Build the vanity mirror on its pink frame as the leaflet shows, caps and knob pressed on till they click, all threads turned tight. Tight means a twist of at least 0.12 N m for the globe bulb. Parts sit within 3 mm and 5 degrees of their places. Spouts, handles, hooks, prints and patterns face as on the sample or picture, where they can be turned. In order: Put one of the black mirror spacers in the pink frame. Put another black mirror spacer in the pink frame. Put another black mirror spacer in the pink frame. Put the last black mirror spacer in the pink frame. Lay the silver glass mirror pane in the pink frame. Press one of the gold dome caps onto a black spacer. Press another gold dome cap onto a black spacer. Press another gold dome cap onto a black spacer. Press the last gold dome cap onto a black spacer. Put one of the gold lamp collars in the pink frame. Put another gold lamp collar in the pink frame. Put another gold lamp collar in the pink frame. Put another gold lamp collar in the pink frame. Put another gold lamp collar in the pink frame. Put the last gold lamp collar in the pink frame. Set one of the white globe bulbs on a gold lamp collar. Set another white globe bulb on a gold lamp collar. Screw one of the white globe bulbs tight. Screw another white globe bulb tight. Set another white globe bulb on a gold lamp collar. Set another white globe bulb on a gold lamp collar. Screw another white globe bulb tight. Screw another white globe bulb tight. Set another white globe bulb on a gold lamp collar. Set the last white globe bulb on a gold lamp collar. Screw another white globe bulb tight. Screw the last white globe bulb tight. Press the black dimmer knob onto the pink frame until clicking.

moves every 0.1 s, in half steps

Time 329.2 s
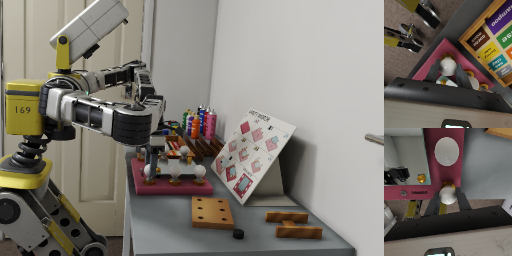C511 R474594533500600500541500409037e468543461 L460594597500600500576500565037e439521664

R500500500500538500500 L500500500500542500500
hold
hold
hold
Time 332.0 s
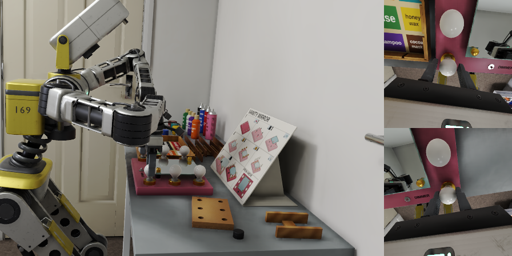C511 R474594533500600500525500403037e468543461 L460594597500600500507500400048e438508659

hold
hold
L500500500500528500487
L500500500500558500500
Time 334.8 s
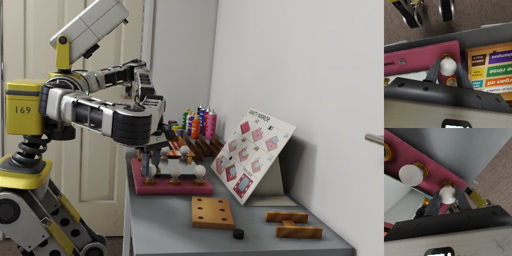C511 R473594533500600500446500416037e468543461 L460594597500600500520500598037e439519664

R500500500500502500500
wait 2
L500500500500546500500
L500500500500586500500
L500500500500564500500
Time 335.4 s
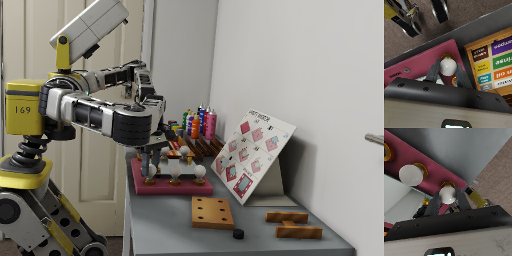C511 R473594533500600500446500416037e468543461 L460594597500600500549500587037e439521664

L500500500500524500500
hold
hold
L500500500500546500500e500496497
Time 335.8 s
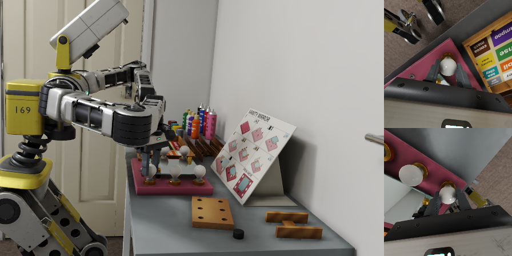C511 R473594533500600500446500416037e468543461 L460594597500600500558500582037e439521664

L500500500500584500500
L500500500500564500500
hold
L500500500501506502500
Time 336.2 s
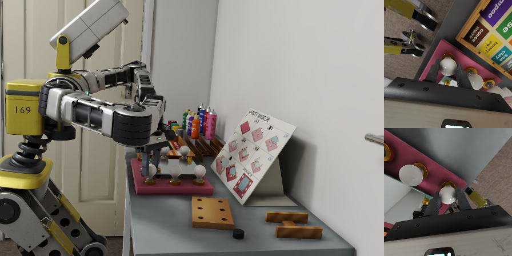C511 R473594533500600500446500416037e468543461 L460594597500600500585500553037e439521664

hold
hold
R500500500500502500515 L500500500500502500515
hold
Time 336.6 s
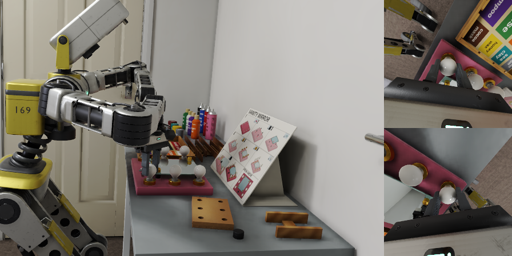C511 R473594533500600500446500416037e468543461 L460594597500600500585500552037e440521664

hold
hold
hold
hold
R500480500 L500482500500496500500
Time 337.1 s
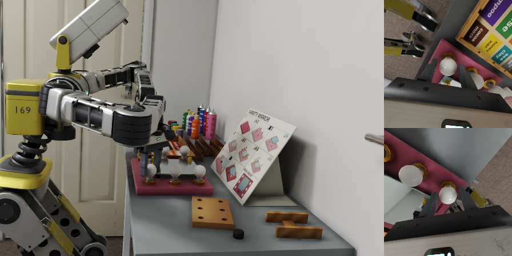C511 R473594533500600500445500416052e468543461 L460594597499600500586500552052e440521664

R502458499499500498500 L498462501500494500500
R506438495497500497500 L498442501500486500500
R513430487497500497500 L497430505500476500500
R527440470496500495500 L492428519500470500500e465464518
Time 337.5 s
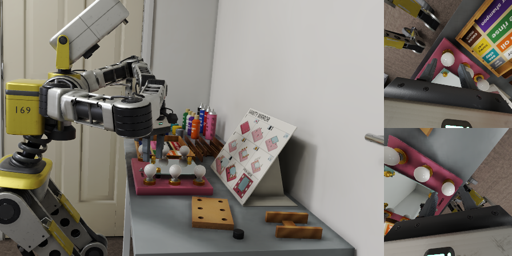C511 R476580531502600499445500416052e469538461 L459580598500600500578500563052e437516665

R543460455496500495500 L485436535500470500500e453468528
R557486444496500495500 L478454549500472500500e443484538
R565510434496500495500 L474472554500476500500e441500542
R570524428495500494500 L480488545500480500500e452506533
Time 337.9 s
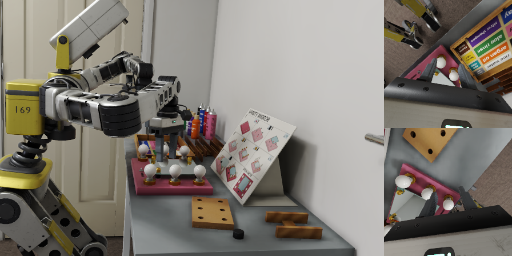C511 R488579518505600496445500416052e463537454 L455572609500600500564500577052e425512673

R572526427497500493500 L487494531501488502500
R573526425497500493500 L491500515501494502500
R573526425495500494500 L498500504
R572528427495500494500
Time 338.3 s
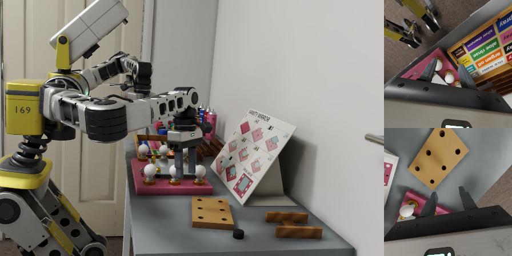C511 R502584504509599493445500416052e456539448 L453571612500600500561500580052e421513676

R572528427497500493500
R572526427497500493500
R572526427497500493500
R573526428497502493500
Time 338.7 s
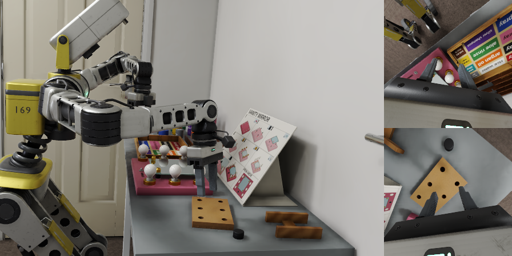C511 R517590487514599491445500416052e454541446 L453571612500600500561500579052e421513676

R573526428495502491500e507502505
R572526429494500492500e514502511
R567524436495500494500e517506515
R555524448498500494500e516504513
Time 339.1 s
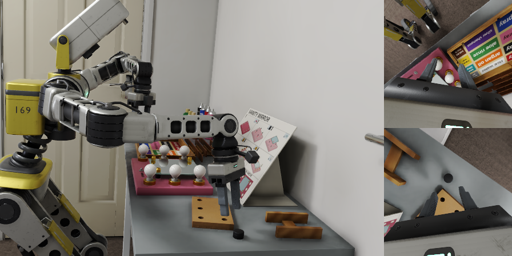C511 R534596470518597487444499417052e457542448 L453571612500600500561500579052e421513676

R543522460498500494500
R525522480
R511526494
R503520500
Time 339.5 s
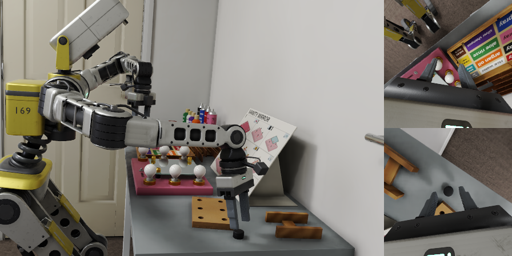C511 R538601466520597486444500417052e459543450 L453571612500600500561500579052e421513676

R501512502
hold
hold
hold
R500508500
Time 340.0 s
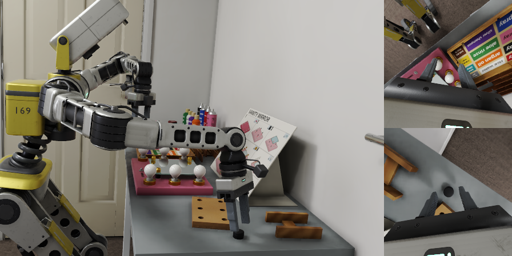C511 R538602466520597486444500417052e459544450 L453571612500600500561500579052e421513676

R498516501
R498522501
R500524500
R500518500
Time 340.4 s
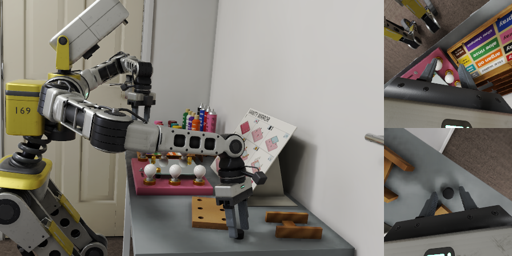C511 R538606466520597486444500417052e459545451 L453571612500600500561500579052e421513676

R500510500
hold
hold
hold
R500500500500500500460
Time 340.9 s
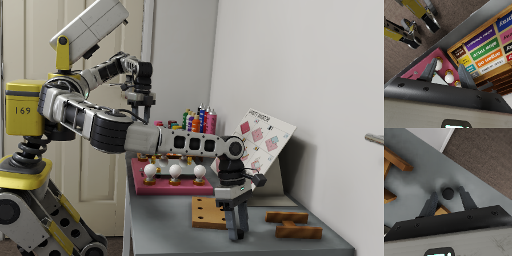C511 R538608466520597486444500417052e459545451 L453571612500600500561500579052e421513676

R500500500500500500460
R500500500500500500460
hold
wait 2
R500480500500498500500
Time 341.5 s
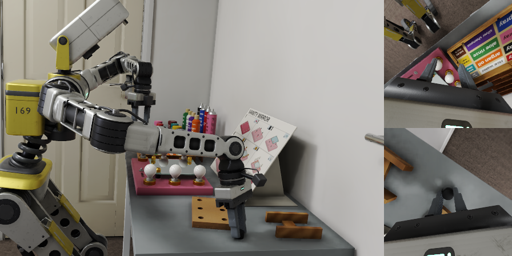C511 R538607466520597486445500417025e459545451 L453571612500600500561500579052e421513676

R500458500500496500500
R498430501500490500500
R497412505500484500500
R487406518500482500500
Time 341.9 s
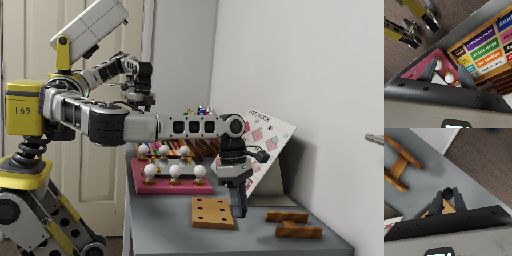C511 R538594466522597488451500413025e458541449 L453571612500600500561500579052e421513676

R475414533500480500500
R461432550500480500500
R450452566501480502500
R441474576501480502500
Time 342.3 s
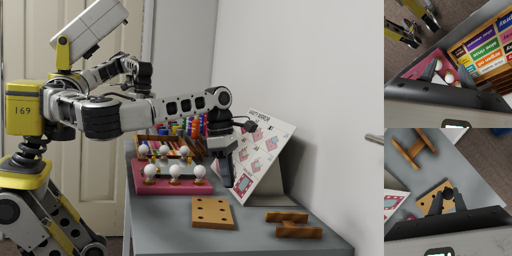C511 R528578479524597492466500406025e455538447 L453571612500600500561500579052e421513676

R437488581501480502500
R434496584500480500500
R434498587501480502500e503492503
R434498587501480502500
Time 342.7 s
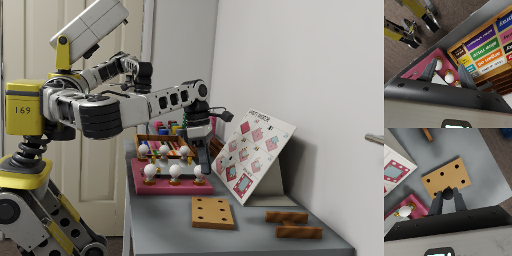C511 R516577495525597495479500402025e454537446 L454571612500600500561500579052e421513676

R435496586501478502500
R435498586501478502500
R435498586500480500500
R434496587498480501500
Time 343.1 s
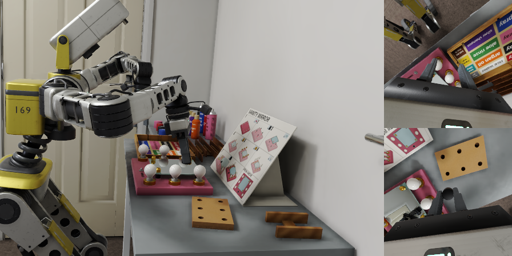C511 R500576516525597499496500400025e458536450 L453571612500600500561500579052e421513676

R434496587501478502500
R435496586501478502500
R434496584500480500500e545488556
R435496586500480500500e547482568
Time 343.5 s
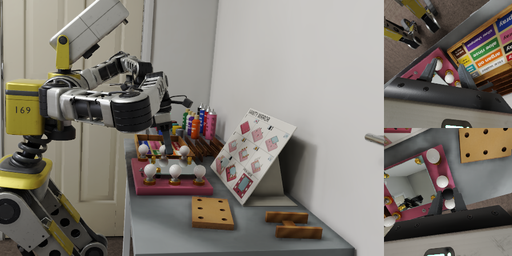C511 R488575532525597502510500401025e468535460 L453571612500600500561500579052e421513676

R435496586501480502500
R434496584501478502500
R436498583500480500500
R442506578500482500500
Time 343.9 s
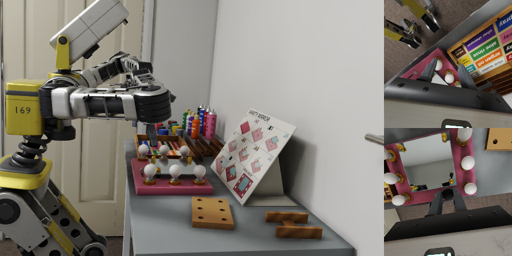C511 R474574551524597506525499403025e478532478 L453571612500600500561500579052e421513676

R449516567501482502500
R459536554501484502500
R469554541500484500500
R482566525500484500500
